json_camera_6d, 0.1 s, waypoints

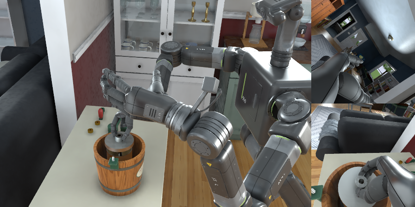R -142 128 1207, -26 96 14, -83 -29 47, 25, tips 15 27 124, 23 68 125, 6 68 125, -10 42 56, -22 42 51. L -52 -65 678, -33 -61 72, 93 -5 37, 96, tips 15 12 123, 21 -106 124, 4 -106 125, -13 -107 122, -28 -104 102. Base. Camera 964, 4 -87 -50
{"right": {"position": [-0.142, 0.128, 1.207], "rotation": [-0.491, -0.007, -0.871, -0.832, -0.291, 0.471], "gripper": 0.025, "thumb": [0.015, 0.027, 0.124], "index": [0.023, 0.068, 0.125], "middle": [0.006, 0.068, 0.125], "ring": [-0.010, 0.042, 0.056], "little": [-0.022, 0.042, 0.051]}, "left": {"position": [-0.052, -0.065, 0.678], "rotation": [0.190, -0.787, -0.586, 0.926, -0.054, 0.373], "gripper": 0.096, "thumb": [0.015, 0.012, 0.123], "index": [0.021, -0.106, 0.124], "middle": [0.004, -0.106, 0.125], "ring": [-0.013, -0.107, 0.122], "little": [-0.028, -0.104, 0.102]}, "base": [0.000, 0.000, 0.000]}

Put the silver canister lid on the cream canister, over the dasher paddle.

{"right": {"position": [-0.143, 0.156, 1.223], "rotation": [-0.484, -0.015, -0.875, -0.832, -0.301, 0.466], "gripper": 0.011, "thumb": [0.016, 0.038, 0.122], "index": [0.023, 0.063, 0.124], "middle": [0.006, 0.063, 0.123], "ring": [-0.010, 0.042, 0.057], "little": [-0.021, 0.041, 0.052]}, "left": {"position": [-0.052, -0.065, 0.678], "rotation": [0.192, -0.787, -0.586, 0.925, -0.054, 0.376], "gripper": 0.096, "thumb": [0.015, 0.012, 0.123], "index": [0.021, -0.106, 0.124], "middle": [0.004, -0.106, 0.125], "ring": [-0.013, -0.107, 0.122], "little": [-0.028, -0.104, 0.102]}, "base": [0.000, -0.001, 0.000]}
